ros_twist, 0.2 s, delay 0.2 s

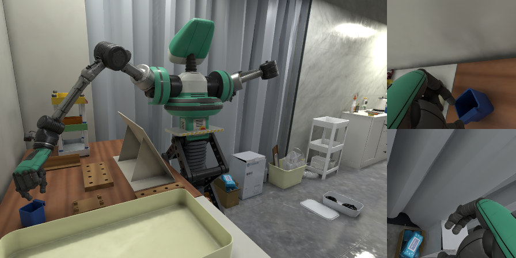R 303 -524 296, 1 0 -100, 91 -41 1, 36, tips 15 21 124, 24 73 126, 6 73 126, -10 40 66, -21 39 60. L -251 715 97, -16 -15 -98, 68 -73 0, 14, tips 15 -26 124, 16 -67 126, 7 -43 74, -10 -40 66, -21 -39 59. Base. Camera -1011 601 479, 83 -50 -25, -51 -86 4

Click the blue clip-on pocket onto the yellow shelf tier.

right_twist: {linear: {x: 0.000, y: 0.000, z: 0.000}, angular: {x: 0.00, y: 0.00, z: 0.00}}
right_gripper: {position: 0.036}
right_thumb: {thumb_x: 0.000, thumb_y: 0.000, thumb_z: 0.000}
right_index: {index_x: 0.000, index_y: 0.000, index_z: 0.000}
right_middle: {middle_x: 0.000, middle_y: 0.000, middle_z: 0.000}
right_ring: {ring_x: 0.000, ring_y: 0.000, ring_z: 0.000}
right_little: {little_x: 0.000, little_y: 0.000, little_z: 0.000}
left_twist: {linear: {x: 0.005, y: -0.006, z: -0.083}, angular: {x: 0.02, y: 0.00, z: 0.00}}
left_gripper: {position: 0.014}
left_thumb: {thumb_x: 0.000, thumb_y: 0.000, thumb_z: 0.000}
left_index: {index_x: 0.000, index_y: 0.000, index_z: 0.000}
left_middle: {middle_x: 0.000, middle_y: 0.000, middle_z: 0.000}
left_ring: {ring_x: 0.000, ring_y: 0.000, ring_z: 0.000}
left_little: {little_x: 0.000, little_y: 0.000, little_z: 0.000}
cmd_vel: {linear: {x: 0.000, y: 0.000}, angular: {z: 0.00}}
